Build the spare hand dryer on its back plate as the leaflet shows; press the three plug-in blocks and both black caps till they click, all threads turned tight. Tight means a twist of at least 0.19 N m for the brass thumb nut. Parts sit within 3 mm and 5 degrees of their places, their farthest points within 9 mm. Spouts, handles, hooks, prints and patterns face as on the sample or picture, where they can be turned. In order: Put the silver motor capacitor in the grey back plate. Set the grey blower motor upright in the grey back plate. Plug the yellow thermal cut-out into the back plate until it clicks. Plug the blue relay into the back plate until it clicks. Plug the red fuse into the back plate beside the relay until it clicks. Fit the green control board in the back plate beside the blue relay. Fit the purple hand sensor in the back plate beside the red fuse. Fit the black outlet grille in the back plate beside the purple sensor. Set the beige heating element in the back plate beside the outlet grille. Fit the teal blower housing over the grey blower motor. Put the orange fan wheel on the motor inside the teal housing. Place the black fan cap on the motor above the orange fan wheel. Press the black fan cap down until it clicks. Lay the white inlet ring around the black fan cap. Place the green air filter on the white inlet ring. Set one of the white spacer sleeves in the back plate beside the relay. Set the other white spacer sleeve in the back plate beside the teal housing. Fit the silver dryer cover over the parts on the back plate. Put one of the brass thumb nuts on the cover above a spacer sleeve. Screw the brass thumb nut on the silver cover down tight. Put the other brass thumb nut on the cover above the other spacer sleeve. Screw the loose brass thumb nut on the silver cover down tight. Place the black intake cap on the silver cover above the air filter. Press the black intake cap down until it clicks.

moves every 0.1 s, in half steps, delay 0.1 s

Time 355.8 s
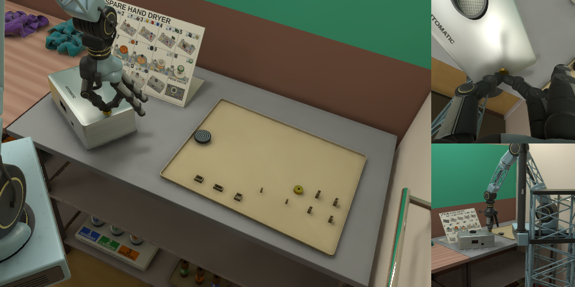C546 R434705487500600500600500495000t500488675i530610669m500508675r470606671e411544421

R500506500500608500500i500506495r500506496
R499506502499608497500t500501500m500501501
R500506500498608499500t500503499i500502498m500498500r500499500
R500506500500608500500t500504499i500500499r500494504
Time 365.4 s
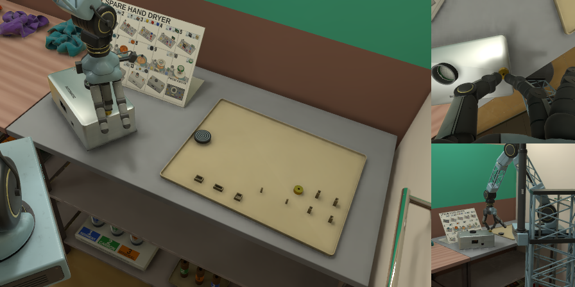C546 R434704487500600500546500411004t500486676i530624658m500512678r470625657e395545424

R500500500500398500500
R500500500500398500500
R501500498500398500500
R501500498499398502500
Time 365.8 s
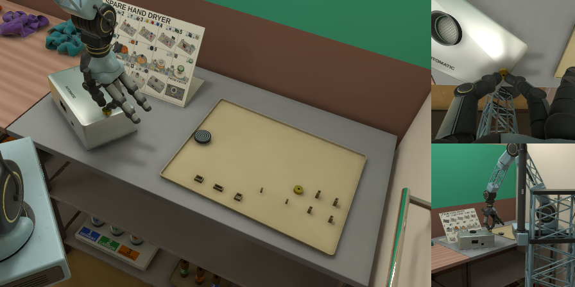C546 R434704488501600500593499464004t500486676i530624658m500512678r470625657e403544422

R500500500499398502500
R500500500500398500500
R500498500500398500500
R499498497500398500500
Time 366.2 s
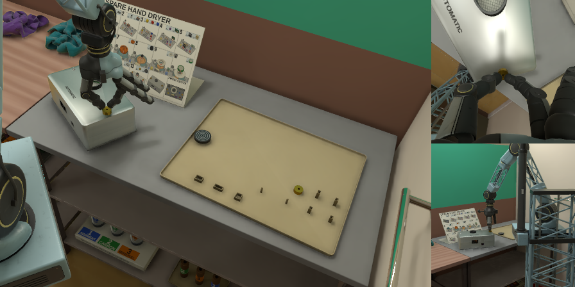C546 R434704487500600500593500536004t500486676i530624658m500512678r470625657e410543420

R500500500500398500500
R500500500500398500500
R500500500499398502500
R503500499499398502500
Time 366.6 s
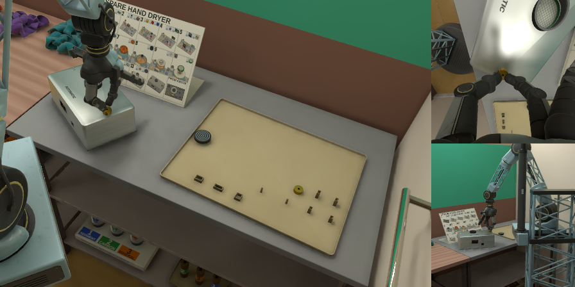C546 R434704488501600500545500589004t500486676i530624658m500512678r470625657e416543418

R503500499500398500500
R500500500500398500500e524502492
R498500499500398500500
R500500500500398500500
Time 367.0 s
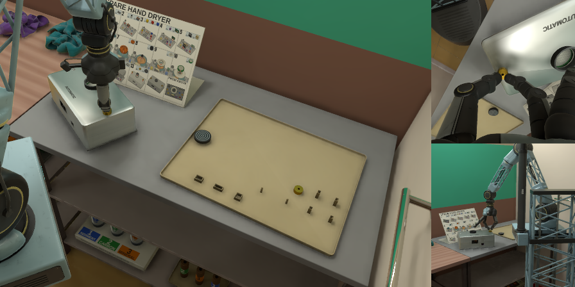C546 R434704487500600500474500597004t500486676i530624658m500512678r470625657e423543417

R503500499500398500500
R501500498500398500500
R500500500499398502500
R500500500500398500500
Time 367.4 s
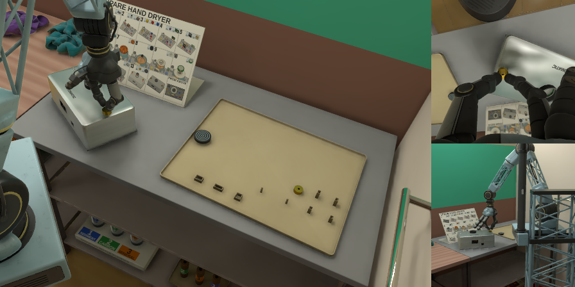C546 R434704487500600500416500555004t500486676i530624658m500512678r470625657e429544415

R500500500500398500500
R500500500500398500500
R500500500500398500500
R503500499500398500500
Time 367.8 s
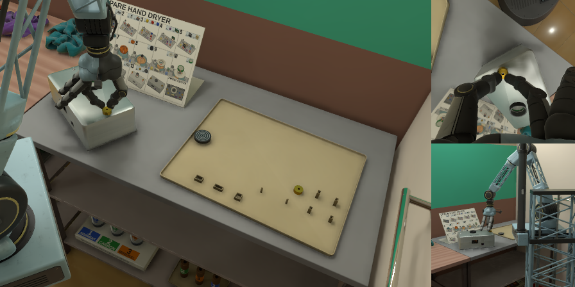C546 R434704488500600500401500485004t500486676i530624658m500512678r470625657e437546413

R501500498500398500500
R500506500500424500500e530510500
R500516500500470500500
R498516499500524500500
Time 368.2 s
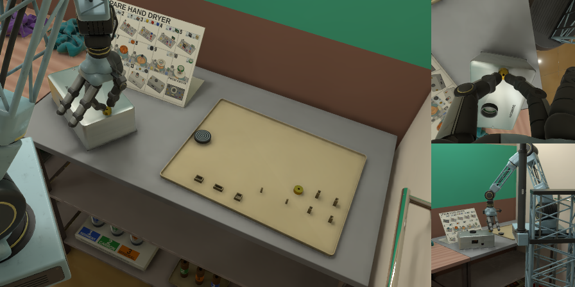C546 R434704487500600500428500431004t500486676i530624658m500512678r470625657e446548412

R498510499500570500500
R502508501500598500500m500502502
R502508501500608500500m500502503
R502508501500610500500m500503503
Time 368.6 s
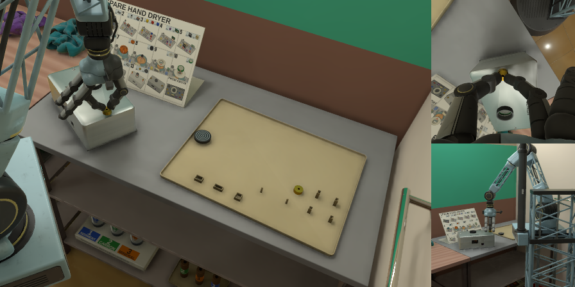C546 R434705487500600500404500473002t500485676i530624658m500511676r470625657e441547414

R502508501500610500500
R502508501500610500500m500504504
R502508501500610500500
R503508499500610500500t500500501m500505504
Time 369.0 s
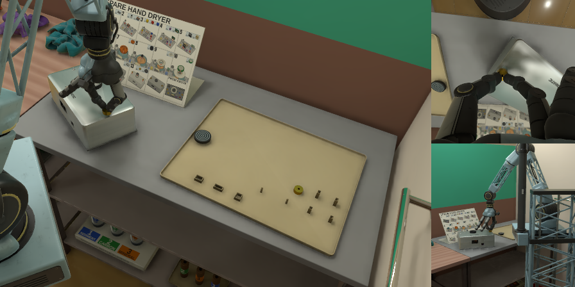C546 R434705487499600500412499547001t500485676i530624658m500510677r470625657e433545416

R503508499498608499500m500506504
R501508498498608499500m500507504
R501510498498608499500m500508504
R501510498498606499500t500500499
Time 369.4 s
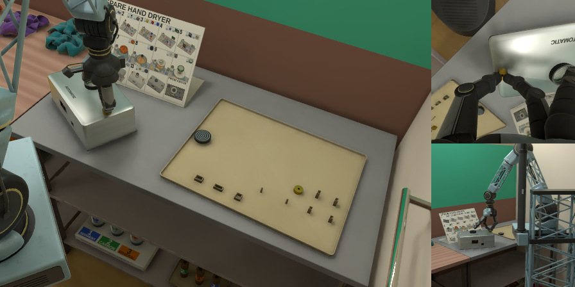C546 R434705488499600500468500595001t500485676i530624658m500509677r470625657e426544417

R501508498498604499500m500509504
R499510497498604499500m500510504e458502516
R499510497500604500500e458502516
R499508497500604500500m500511504
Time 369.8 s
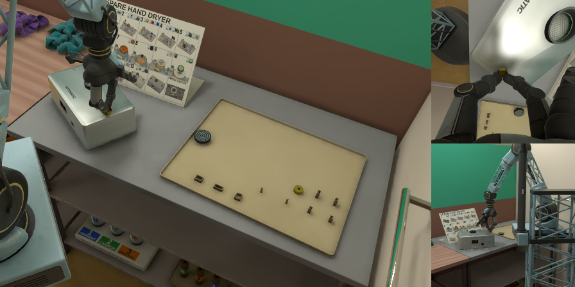C546 R434705487500600500539500592002t500485676i530624658m500510677r470625657e419544419

R501508498498604499500
R500510500498604499500m500510504
R500510500498604499500m500511505
R501508498500606500500
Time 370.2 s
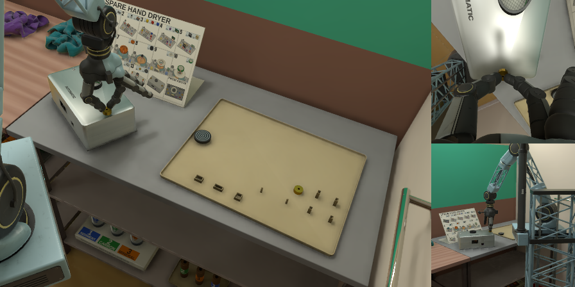C546 R434705487500600500590500543003t500485675i530624658m500511677r470625657e411544421

R500508500499608502500
R500510500499610502500m500511505
R500510500500610500500
R498510499500608500500m500511505
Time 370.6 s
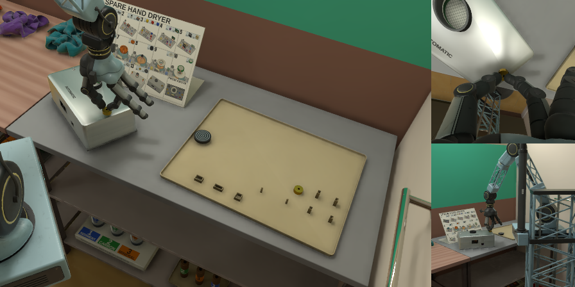C546 R434705487500600500595500470003t500485675i530624658m500512678r470625657e404545423

R498510499500608500500
R501510498499608502500m500511504
R499510497499606502500
R499504497500576500500
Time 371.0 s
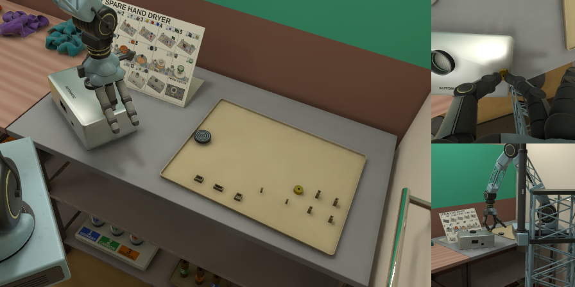C546 R434705488500600500549500413004t500485675i530624658m500512678r470625657e396546425

R499494497500536500500
R499492497
hold
Rm500494498
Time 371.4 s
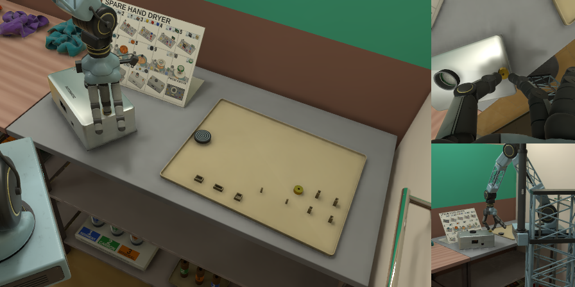C546 R434704487500600500527500404014t500485675i530624658m500522682r470625657e392546425

Rm500491496
R500500500500498500500m500491496
R500500500500468500500m500495498
R500500500500428500500e521496495
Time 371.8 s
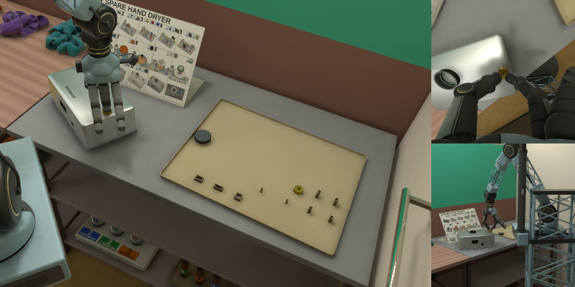C546 R434704487500600500529500404006t500485675i530624658m500514678r470625657e393546425

R503498499500402500500
R501500498500398500500
R500500500500398500500
R500500500500398500500
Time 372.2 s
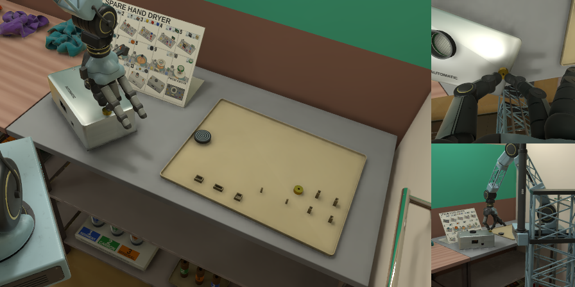C546 R434704487500600499582500443004t500485675i530624658m500513678r470625657e398545424

R500498500500398500500
R501500498500398500500
R500500500500398500500
R500500500499398502500
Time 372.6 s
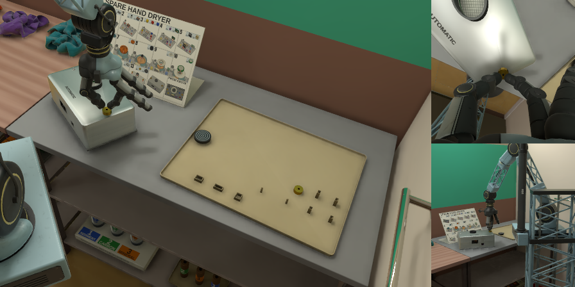C546 R434704487500600499599500513004t500485675i530624658m500513678r470625657e405544421

R500500500499398502500
R501500498500398500500
R500500500502398501500
R500498500502398501500
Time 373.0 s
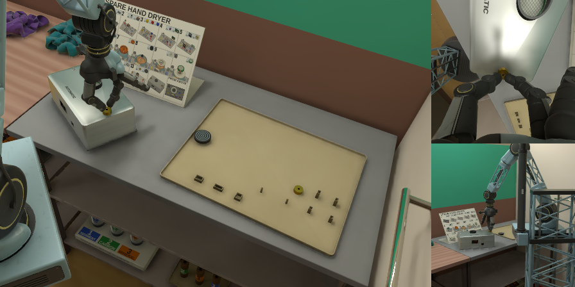C546 R434704487500600499565500576004t500485675i530624658m500513678r470625657e412543420

R503500499499398502500
R501500498500398500500
R500500500500398500500e525502494
R500500500500398500500
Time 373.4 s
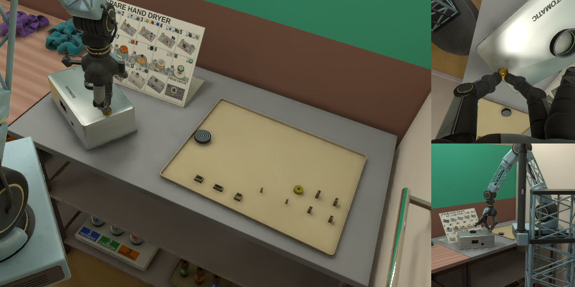C546 R434704487500600500498500600004t500485675i530624658m500513678r470625657e420543418

R500500500500398500500
R500500500500398500500
R501500498500398500500
R501500498500398500500
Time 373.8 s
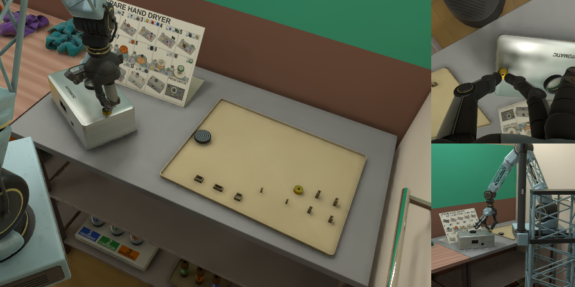C546 R434704487500600500432500573004t500485675i530624658m500513678r470625657e425544416

R502500501500398500500
R500500500500398500500
R500500500500398500500
R501500498500398500500
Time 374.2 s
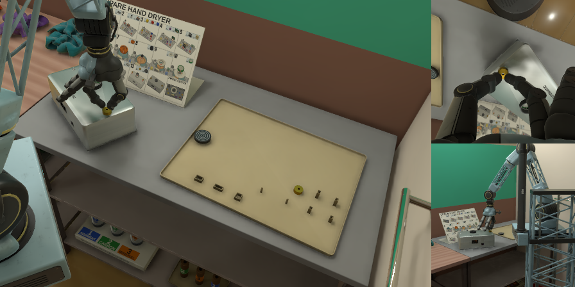C546 R434704487500600500400500509004t500485675i530624658m500513678r470625657e433545414

R501500498500398500500
R500500500500398500500e536510494
R500504500500412500500
R500512500
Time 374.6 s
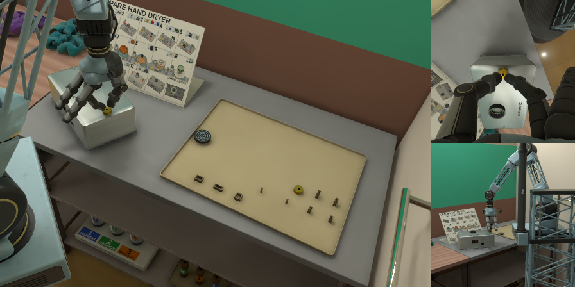C546 R434704487500600500420500440004t500485675i530624658m500513678r470625657e441546412

R501518498500506500500
R500514500500560500500
R499510502500592500500
R501508503500608500500
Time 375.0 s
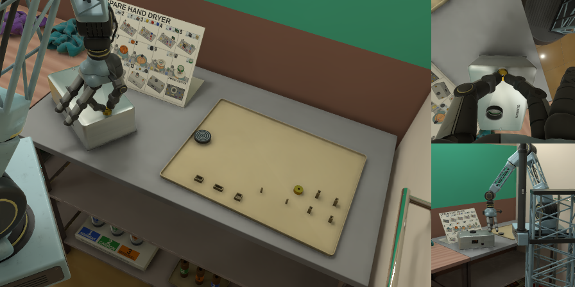C546 R434705487500600500413500451003t500485675i530624658m500511677r470625657e442547414

R501508503500610500500m500502502
R502508501500610500500m500503503
R502508501500608500500
R503508499499608497500
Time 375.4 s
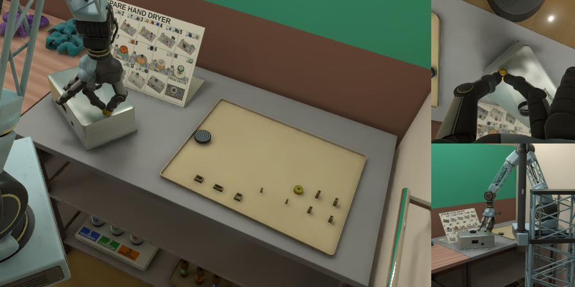C546 R434705487499600500403499524002t500485675i530624658m500511676r470625657e434545416

R503508499499610497500m500504503
R503508499498610499500m500504504e455498518
R503508499500610500500m500505504
R503508499500608500500
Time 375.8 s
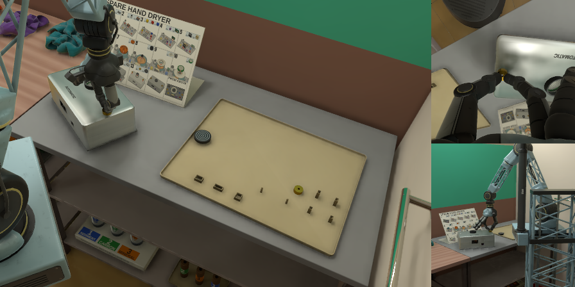C546 R434705487499600500446500584002t500485675i530624658m500511677r470625657e426544418

R501510498498608499500m500506503
R501510496498608499500
R501510496498610499500m500507504
R499510497498610499500m500507504
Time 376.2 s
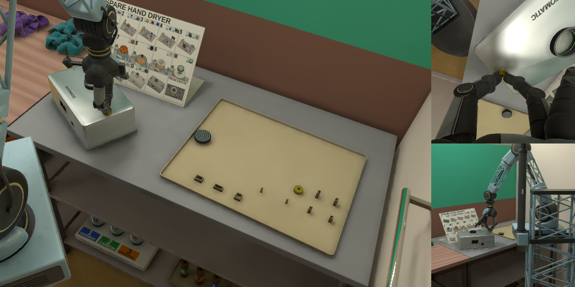C546 R434705488500600500518500598002t500485675i530624658m500511677r470625657e418544419

R499510497498608499500m500508504
R499510497498608499500
R499510497500610500500
R499510497499610502500
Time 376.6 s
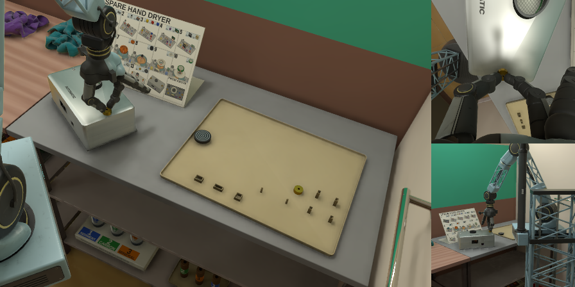C546 R434705487500600500581500559003t500485675i530624658m500511678r470625657e411544421

R498510499499608502500m500508504
R498510499497608501500e458510523
R498510499498608499500m500508503e454512521
R498510499500608500500e456512520
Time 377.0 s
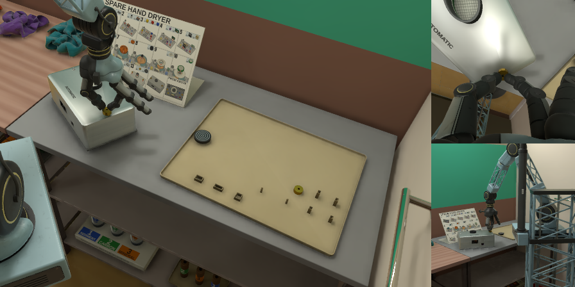C546 R434705487500600500599500487004t500485675i530624658m500512678r470625657e404545423

R499510497500610500500m500508503
R501510498499610502500
R498510499499608502500
R498508499500604500500m500508504
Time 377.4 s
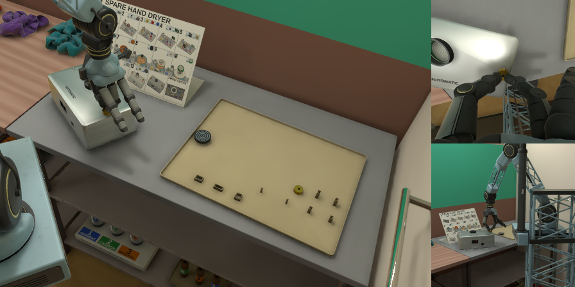C546 R434705487500600499563500422004t500485675i530624658m500512678r470625657e395546426

R498502499500570500500
R498494499500532500500
R499492497
hold
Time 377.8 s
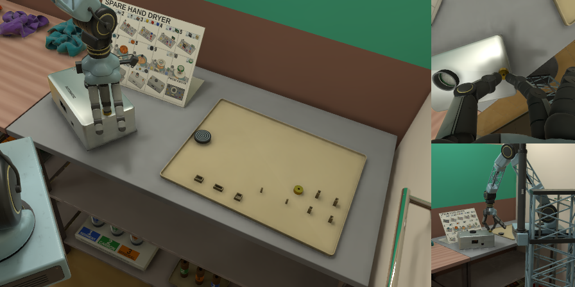C546 R434704487500600499527499404008t500485675i530624658m500517680r470625657e389548427

Rm500497499
Rm500494497
R502500501500496500500m500493497
R500500500500462500500
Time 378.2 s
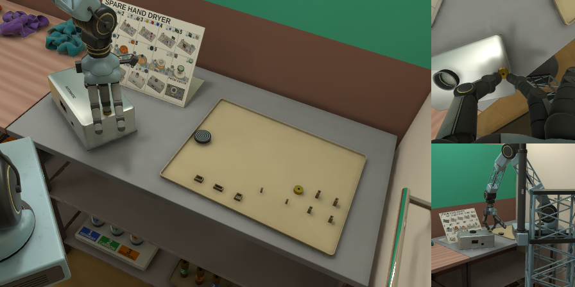C546 R434704487500600499527499404007t500485675i530624658m500516680r470625657e389547427

R500500500500424500500
R500498500500400500500
R500498500500396500500
R500498500502394501500
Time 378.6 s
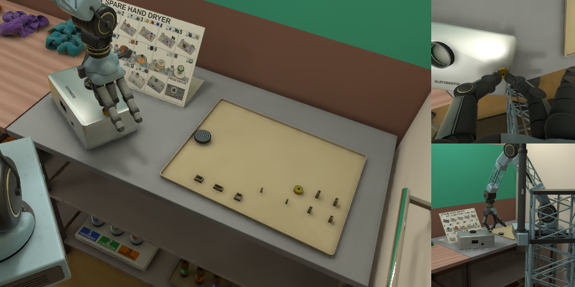C546 R434704487500600499573499431004t500485675i530624658m500513678r470625657e394546425

R500500500499394502500
R501500498499396502500
R500500500500398500500
R500500500502400501500e527496491
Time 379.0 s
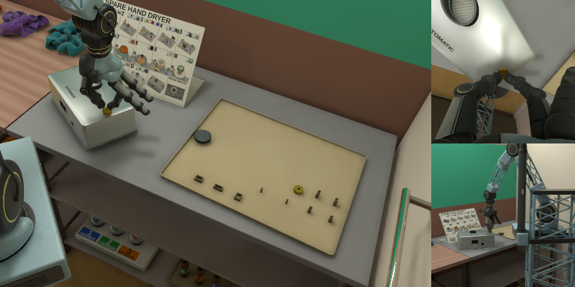C546 R434704487500600499600500499004t500485675i530624658m500513678r470625657e403544423

R501500498500400500500
R500500500500402500500
R500500500500400500500
R503500499499400502500
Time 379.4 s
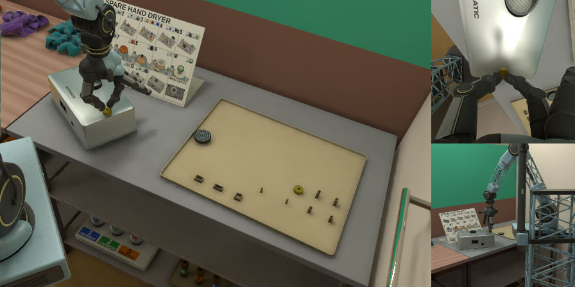C546 R434704487500600500576500565004t500485675i530624658m500513678r470625657e408544421

R501500498499400502500
R500500500500400500500
R500498500500400500500
R500498500500400500500
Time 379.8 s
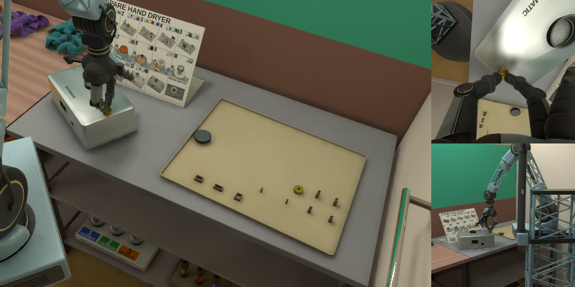C546 R434704487500600499514500599004t500485675i530624658m500513678r470625657e415543419

R502500501500402500500
R501502498500402500500
R501500498499400502500
R501500498499400502500
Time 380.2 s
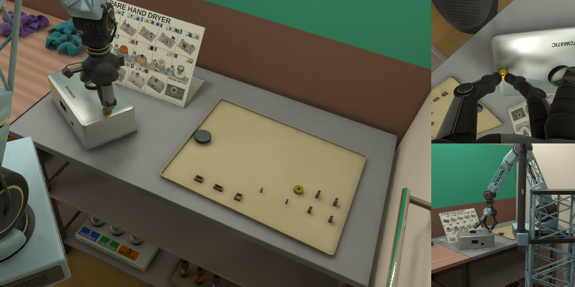C546 R434704487500600499447501585004t500485675i530624658m500513678r470625657e422543417

R502500501500400500500e528502493
R500500500500400500500
R498500499500398500500
R501500498500396500500
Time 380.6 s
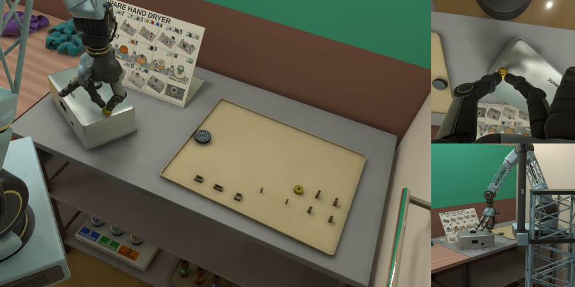C546 R434704487500600499404500528004t500485675i530624658m500513678r470625657e428544416

R500500500500396500500
R500500500499396502500
R502500501499396502500
R503500499500396500500e538510490
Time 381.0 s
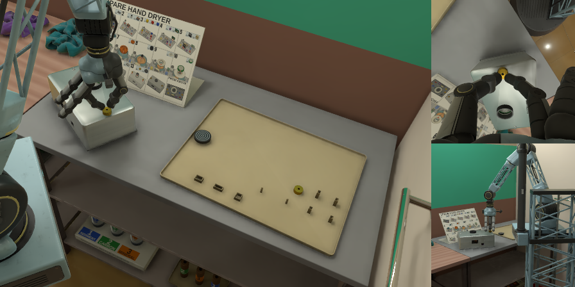C546 R434704487500600499410500456004t500485675i530624658m500513678r470625657e437545414

R500500500500396500500
R498500499500396500500
R502506501502418501500
R503514499502464501500
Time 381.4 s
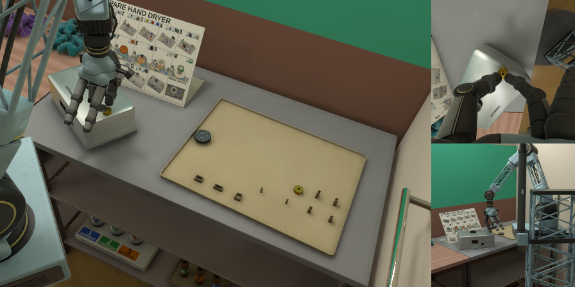C546 R434704487500600499463499407004t500485675i530624658m500513678r470625657e445548412

R498516499500518500500
R497512501500566500500
R499510502500596500500m500501501e455490518
R499508502500608500500e449490517
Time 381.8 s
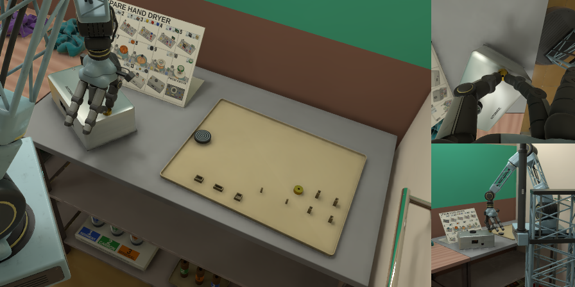C546 R434705487500600499446499416003t500485675i530624658m500512677r470625657e446548413

R501508503500610500500m500502502e451492516
R501508503500610500500
R501508503501610498500m500503503
R501508503501610498500
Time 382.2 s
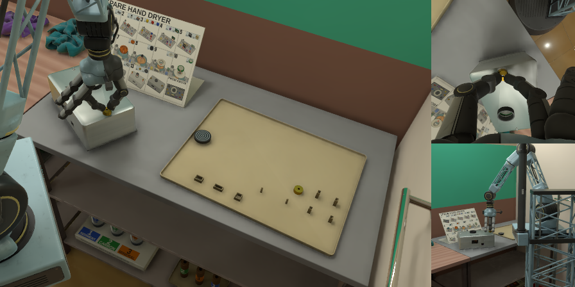C546 R434706487499600499403499476003t500485675i530624658m500511677r470625657e436546415

R501508503501610498500
R504508501501610498500m500504503
R504508501500608500500m500504504
R504508501500608500500m500505504
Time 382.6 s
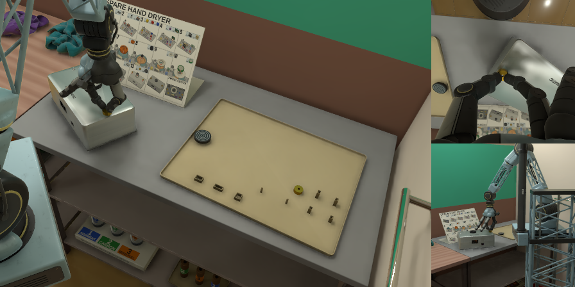C546 R434705487500600500413500549002t500485675i530624658m500511677r470625657e428545417

R503508499500610500500
R503510499499610497500
R503510499498610499500m500506503e456502520
R503510499498608499500m500507503
